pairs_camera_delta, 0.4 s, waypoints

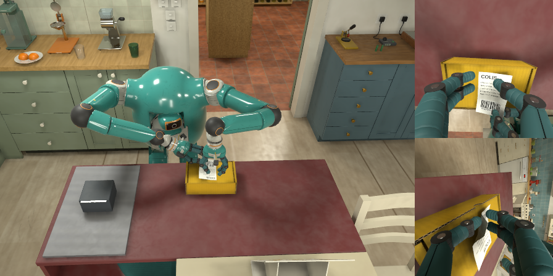R -16 94 1459, 83 42 36, 55 -57 -60, 6, tips 0 -12 145, 12 11 146, -12 11 146. L 27 136 1364, 0 76 65, -100 1 -2, 29, tips 0 24 145, 12 -22 147, -12 -23 146. Base. Camera 1113, 0 -76 -64

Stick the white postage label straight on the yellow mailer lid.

R: position x=+1 y=-1 z=-1 rotation rx=+0.0 ry=+0.4 rz=+0.4 grip=+1 thumb thumb_x=+0 thumb_y=+0 thumb_z=+0 index index_x=+0 index_y=+0 index_z=+0 middle middle_x=+0 middle_y=+0 middle_z=+0 | L: position x=+0 y=+0 z=+0 grip=+1 thumb thumb_x=+0 thumb_y=+0 thumb_z=+0 index index_x=+0 index_y=+0 index_z=+0 middle middle_x=+0 middle_y=+0 middle_z=+0 | base forward=+0 left=+0 turn_left=+0.0
